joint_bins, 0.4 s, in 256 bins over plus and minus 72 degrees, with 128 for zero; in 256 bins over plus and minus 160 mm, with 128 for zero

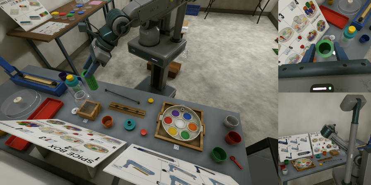R joints -78 55 -86 107 -127 -31 7, 633 113 289, 64 -32 -70, -47 -88 -2, 49. Torso joints 538. Base. Camera 791 541 626, -47 -43 -77, -64 76 -4

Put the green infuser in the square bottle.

132 128 130 126 129 128 127 104 128 128 128 128
